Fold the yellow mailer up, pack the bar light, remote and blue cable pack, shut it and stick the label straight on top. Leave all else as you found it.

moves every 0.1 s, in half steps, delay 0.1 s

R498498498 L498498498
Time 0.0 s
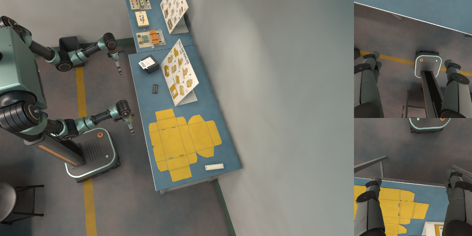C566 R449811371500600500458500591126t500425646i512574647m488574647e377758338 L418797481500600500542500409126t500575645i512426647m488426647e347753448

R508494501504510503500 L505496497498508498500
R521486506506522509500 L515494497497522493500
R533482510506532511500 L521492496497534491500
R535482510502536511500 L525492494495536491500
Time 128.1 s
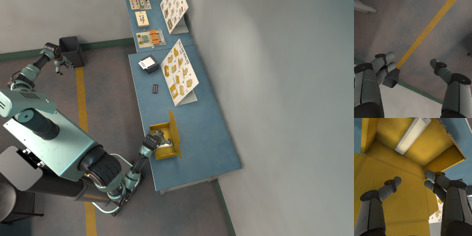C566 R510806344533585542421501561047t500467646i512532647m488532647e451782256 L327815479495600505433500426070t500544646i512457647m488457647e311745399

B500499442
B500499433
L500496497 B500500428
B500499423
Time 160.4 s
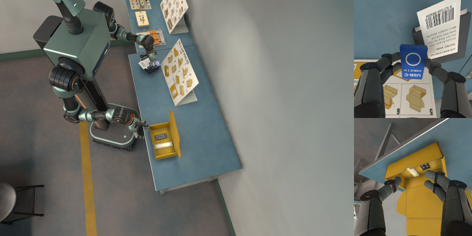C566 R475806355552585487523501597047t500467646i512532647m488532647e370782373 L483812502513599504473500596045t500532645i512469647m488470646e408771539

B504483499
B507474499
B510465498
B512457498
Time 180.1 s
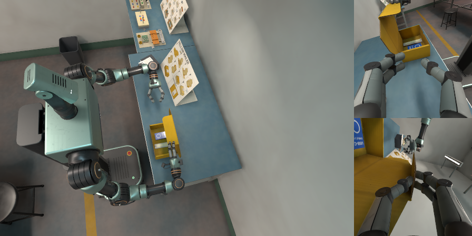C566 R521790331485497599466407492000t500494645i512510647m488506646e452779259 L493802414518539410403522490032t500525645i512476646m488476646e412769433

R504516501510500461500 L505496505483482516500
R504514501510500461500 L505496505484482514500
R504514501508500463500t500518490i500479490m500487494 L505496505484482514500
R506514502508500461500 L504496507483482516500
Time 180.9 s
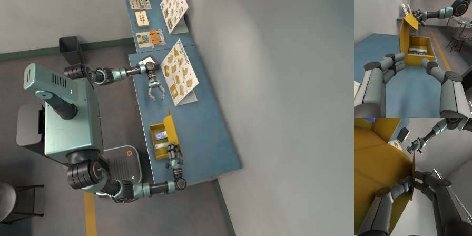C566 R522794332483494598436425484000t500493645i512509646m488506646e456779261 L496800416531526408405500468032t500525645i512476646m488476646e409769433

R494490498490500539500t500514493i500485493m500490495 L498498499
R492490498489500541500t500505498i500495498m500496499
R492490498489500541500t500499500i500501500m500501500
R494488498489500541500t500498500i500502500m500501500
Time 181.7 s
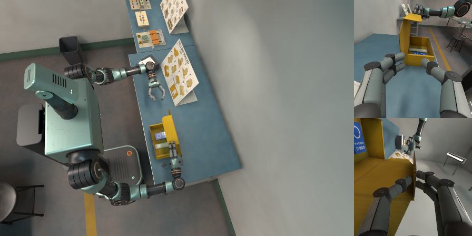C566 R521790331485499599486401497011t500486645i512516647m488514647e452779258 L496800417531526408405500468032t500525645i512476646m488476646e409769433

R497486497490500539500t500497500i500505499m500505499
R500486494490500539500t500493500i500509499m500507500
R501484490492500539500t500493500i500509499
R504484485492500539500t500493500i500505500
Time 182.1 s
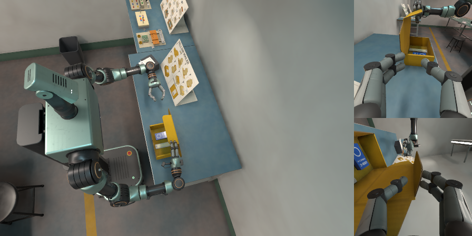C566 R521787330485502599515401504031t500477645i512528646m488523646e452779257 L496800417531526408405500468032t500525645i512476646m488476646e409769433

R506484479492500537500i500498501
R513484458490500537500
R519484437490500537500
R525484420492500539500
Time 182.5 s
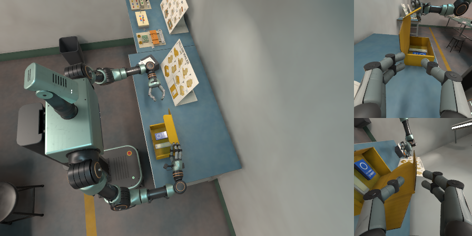C566 R524784322484504599541409510035t500474645i512526647m488525646e455777250 L496800417531526408405500468032t500525645i512476646m488476646e409769433

R524486417493500535500
R517490444494500523500
hold
R498498499
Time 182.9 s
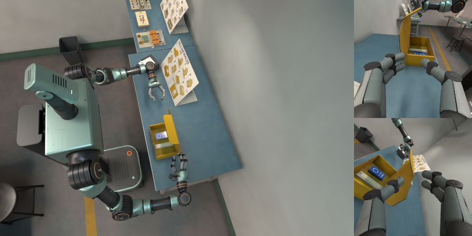C566 R528782311484506599556418514035t500474645i512526647m488525646e458773243 L496800416531526408405500468032t500525645i512476646m488476646e409769433

hold
R498500499499502502500 L501498498502498501500
R501506496495504513500t500504499i500497499m500498499 L511496490504496501500
R506512493490508524500t500501500i500498500m500499500 L521494483507492504500
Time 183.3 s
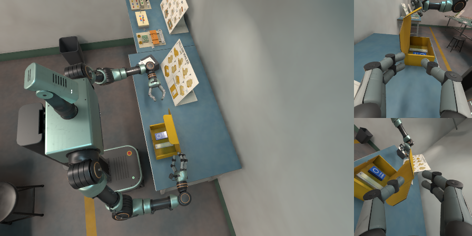C566 R528783311485506599559421514033t500474645i512525646m488525646e458773242 L497800416532527409406500467032t500525645i512476646m488476646e409769433

R510516492486512529500t500503500i500498500m500498500 L528492478509490504500
R512518493484512531500t500499500i500501500m500501500 L529492477510490503500
R510516492484512531500t500499500i500500501m500500501 L528492478508490502500
R510516492486512531500i500500501 L528494478507490504500
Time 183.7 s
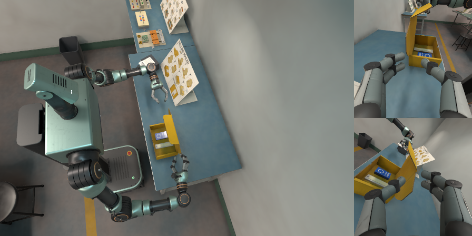C566 R530787310490514599576437517032t500475645i512524647m488524646e457772241 L503799412537533413408500461032t500525645i512476646m488476646e409770431

R511516490486512531500 L528492478509490504500
R513516491484512531500m500499500 L527492476510490503500t500496500i500504500m500504500
R512516493484512529500i500500499 L523494477508492502500t500497500i500502500m500502500
R510516494486512529500 L518496478506494502500t500490497i500508498m500508498
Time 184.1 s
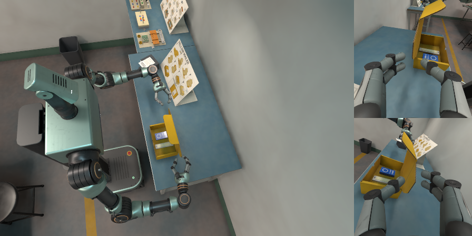C566 R533791308494523597589457515032t500475645i512524647m488524647e458772240 L509798407541539418411500455027t500523645i512478646m488478646e410772428

R510516492486512531500 L514496477t500498500i500502500m500502500
R510516492483512533500 L510496478t500493498i500506499m500506499
R510514494484512531500 L506498477t500503501i500498501m500498501
R509512498484510531500t500503500i500496500m500496499 L506498477t500503501i500498501
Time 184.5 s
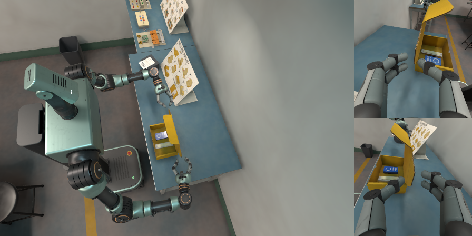C566 R536795307496533594597480511032t500475645i512524646m488524647e459771241 L512798403542541419411500454017t500517644i512483646m488483646e412774424

R508510500486510531500i500498500m500497499 L504498476
R505510505487510528500t500509498i500493499m500492498 L504498476t500502501
R496510522491508518500t500501500i500499500m500499500 L504498478
R491506541t500507498i500494499m500494499 L504498476
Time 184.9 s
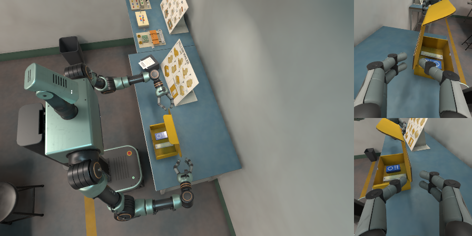C566 R537798308495540591600500505021t500481644i512519646m488518646e461772243 L513798398542541419411500454024t500521645i512480647m488480646e413775421

R486502554t500498501i500501501m500502501 L504498476
R483500556m500502501 L504498478
R486498538 L502498486
Ri500501500
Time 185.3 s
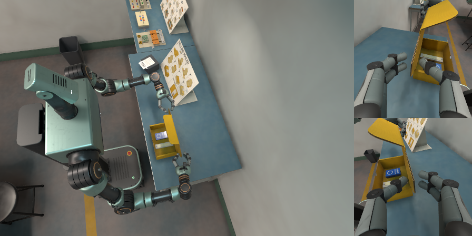C566 R535798318496540591600500505023t500479645i512520647m488520647e459775250 L515798394542541419411500454024t500521645i512480647m488480646e414777418

hold
R499500498
Rt500503500i500496500m500496500 Lt500496500i500504500m500504500
Rt500504500i500495500m500495500 Lt500495500i500505500
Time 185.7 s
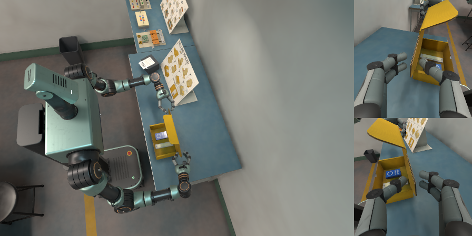C566 R535798318496540591600500505023t500479645i512520647m488520647e459775250 L515798394542541419411500454024t500521645i512480647m488480646e414777418

Rt500504500i500495500m500495500 Lt500495500i500505500m500504500
Rt500504500i500495500m500495500 Lt500495500i500505500m500504500
Rt500504500i500495500m500495500 Lt500495500i500505500m500504500
Rt500504500i500495500m500495500 Lt500495500i500505500m500505500
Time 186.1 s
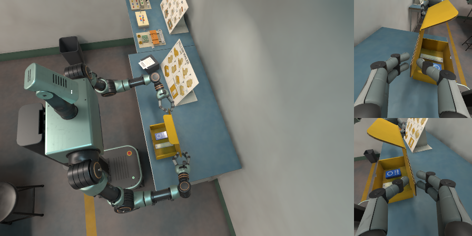C566 R535798319496540591600500505011t500485645i512513647m488513647e459775250 L515798394542541419411500454010t500514645i512487647m488486646e414777418

Rt500504500i500495500m500495500 Lt500495500i500505500m500505500
Rt500504500i500495500m500495500 Lt500495500i500505500m500505500
Rt500504500i500495500m500495500 Lt500495500i500505500m500505500
Rt500504501i500495500m500498500 Lt500499500i500502500m500501500
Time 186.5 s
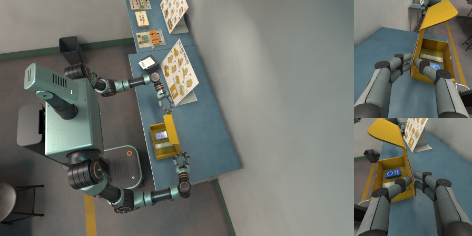C566 R535798319496540591600500505001t500489645i512507647m488508647e459775250 L515798394542541419411500454001t500509646i512492647m488490647e413777418

Rt500503499i500497499m500496498 Lt500492496i500506497m500506497
Rt500510495i500492496m500490495 Lt500485491i500511494m500512494
Rt500518490i500487493m500484492 Lt500479488i500515492m500516492
Rt500519489i500486492m500483492 Lt500481489
Rt500520489i500485492m500483492 Li500515493
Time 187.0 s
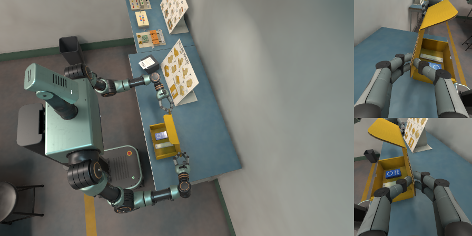C566 R535798319496540591600500505000t500492645i512505646m488507646e459775250 L515798393542541419411500454000t500507645i512494646m488492646e414777418

hold
Rt500519490
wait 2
R494498498500516500500 L492498498500484500500
R488498499498530499500 L488498497500468500500
R480498497500538500500 L483498495500462500500
R480498497500540500500 L483498494500462500500
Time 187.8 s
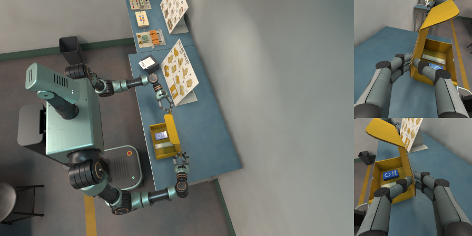C566 R534798319507541591600500492000t500492645i512505646m488507647e450777246 L514798393553541426418500442000t500507645i512494646m488491646e404778416

R484498500500540500500 L487498493500460500500
R485498500500540500500 L487500493500460500500
R483498502502540501500 L486500490500460500500m500517492
R479498503502540499500i500486493m500481491 L482498489500460500500
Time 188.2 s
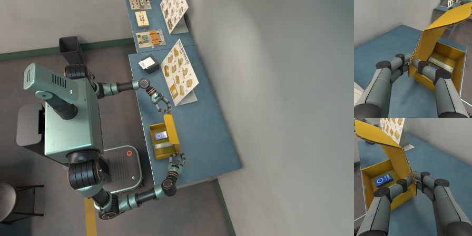C566 R531798318532541585593500464000t500492645i512505646m488508647e435778244 L512798392571541443437500422000t500507644i512494646m488490647e391780409

R476498504501540498500 L481498485500460500500
R476498506500540500500 L482498483498462499500t500483491m500519491
R472498511500532500500 L481498477498470499500
R469498517502522501500 L481500470500478500500
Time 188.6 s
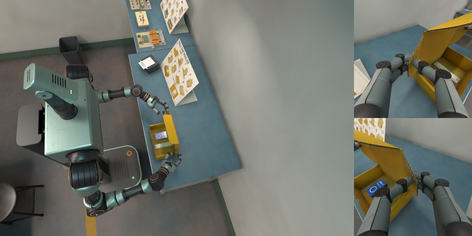C566 R527798319555541573580500440000t500492644i512505646m488508647e419780251 L509798390584541464460500408000t500506644i512494646m488490647e381781394

R467498524502512501500m500480490 L483498462500488500500
R467498533 L489500456
R473498540500500500500 L496500451i500517492m500516493
R478500544i500483492m500485493 L504500452i500518491m500513493
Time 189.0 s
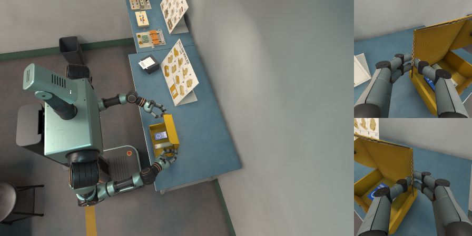C566 R521798323561541568575500434000t500491645i512507647m488505646e409780263 L506798383587541471468500405000t500507645i512492647m488494645e379780377

R488500532 L505500466t500481490m500511495
hold
Lt500479488i500522491m500513494
hold
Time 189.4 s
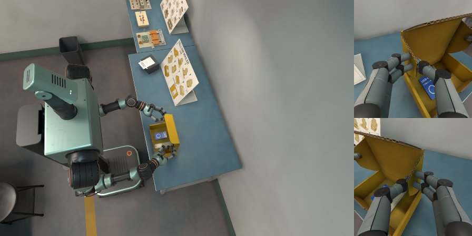C566 R520798327563540567573499432001t500490646i512512647m488506646e406780269 L506798379587541473470501405001t500508646i512487647m488493645e380779370

R493504513501492498500 L499504487501508498500
R480510511504492485500 L489512485502508484500
R469518508507492473500 L476520481506508470500
R464524505509492467500 L470524480509508467500
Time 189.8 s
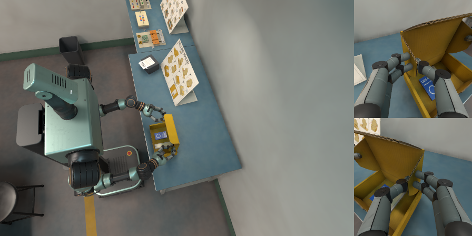C566 R518799327566535567573495432001t500490646i512512648m488506646e401778269 L505799379590534474471504405001t500508646i512486648m488493645e375777369

R466526505509490467500 L472526480510508468500
R470526505506490469500 L476528481510510470500
R472528505506492469500 L480528482508510469500
R474530506507492467500 L480530482510510468500
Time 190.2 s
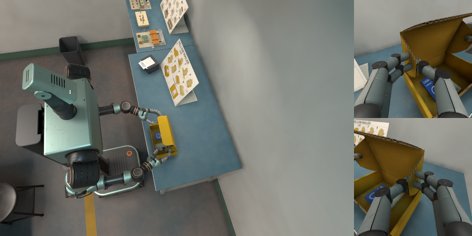C566 R512803325571515569570483431001t500491646i512512648m488506646e395775266 L498803377596514475473517405002t500508646i512486648m488492645e368775370

R475532508507492467500 L482534483510508468500
R478536507505492464500 L484536483511508466500
R480538505506492462500 L485538486513508464500
R483540502506492460500 L486540490514506462500
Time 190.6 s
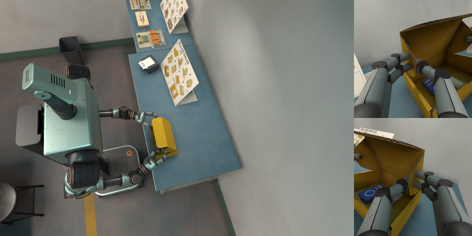C566 R507808324572493569565471430002t500491646i512513648m488507647e398776266 L494809376597492475478528406002t500508646i512485648m488492646e371776373

R485542500504494460500 L489542495514506462500
R488540497504494462500 L490540497516506463500
R494528498501496473500 L496528499513504474500
R500512500499496489500 L501512498
